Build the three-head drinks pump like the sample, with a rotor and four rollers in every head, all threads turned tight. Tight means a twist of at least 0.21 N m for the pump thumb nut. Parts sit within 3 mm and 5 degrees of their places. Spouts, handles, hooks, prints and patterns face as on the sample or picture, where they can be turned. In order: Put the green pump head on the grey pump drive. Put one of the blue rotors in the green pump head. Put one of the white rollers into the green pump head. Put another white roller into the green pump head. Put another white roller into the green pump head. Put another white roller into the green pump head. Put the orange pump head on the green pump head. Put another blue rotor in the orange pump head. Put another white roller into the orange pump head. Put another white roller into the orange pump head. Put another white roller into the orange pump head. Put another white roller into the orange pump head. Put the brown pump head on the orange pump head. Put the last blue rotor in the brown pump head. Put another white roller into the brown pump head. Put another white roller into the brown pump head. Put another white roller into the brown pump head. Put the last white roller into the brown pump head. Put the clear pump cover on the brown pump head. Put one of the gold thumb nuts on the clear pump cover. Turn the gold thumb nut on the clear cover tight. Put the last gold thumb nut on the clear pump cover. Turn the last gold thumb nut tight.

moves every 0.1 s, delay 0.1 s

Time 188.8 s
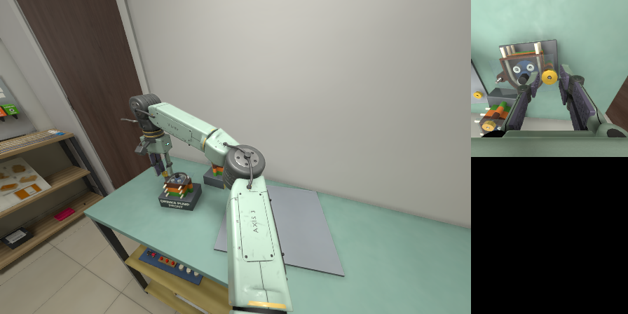C531 R432591375500600500401500517034e505557330

R500501500500489500500
hold
R500501500500504500500
R500501500500523500500
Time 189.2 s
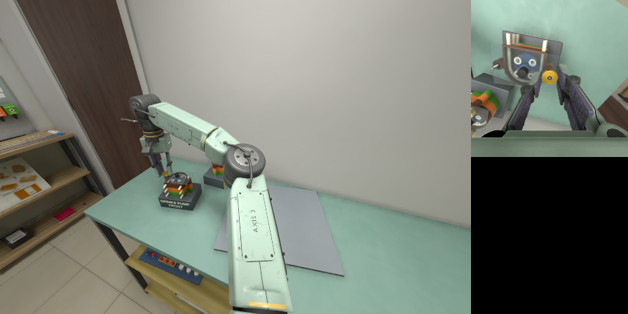C531 R432591375500600500400500499026e506556330

R500501500500544500500
R500501500500554500490
R500500500500557500500
R500500500500557500500
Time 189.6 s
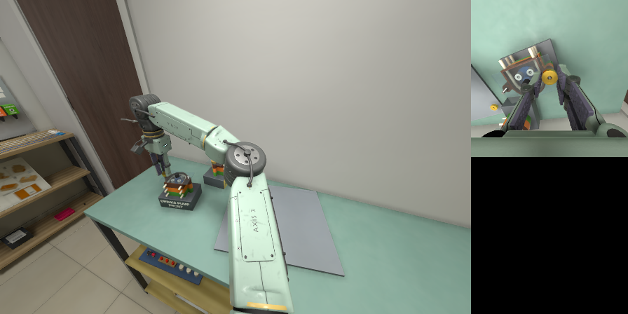C531 R432591375500600500419500558026e506555330

R500500500500556500500
R500500500500556500500
R500500500500556500500
R500500500500557500500
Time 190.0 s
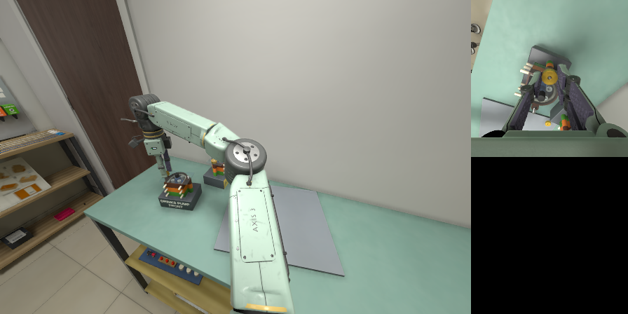C531 R432591375500600500489500599026e506552329

R500500500500556500500
R501500500500556500500
R501500500500557500500
R501500500499556500500
